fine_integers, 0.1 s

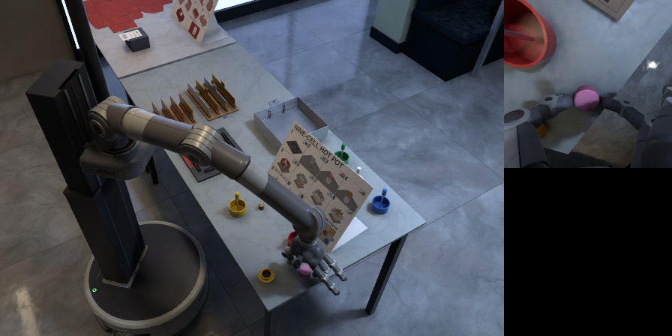R 775 -175 821, 6 -2 -100, 95 -32 6, 48, tips 0 -37 160, 30 124 157, 0 34 162, -30 125 157. Base. Camera 779 -1010 2199, -16 67 -73, 97 23 0
77453,-17508,82092,25105,18072,526,4836,0,-3730,16017,3034,12444,15687,0,3436,16190,-3034,12501,15661,0,0,0

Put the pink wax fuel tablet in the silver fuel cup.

77446,-17496,82112,25104,18070,521,4316,0,-3600,15812,3034,12397,15666,0,3036,15990,-3034,12498,15720,1,0,-5
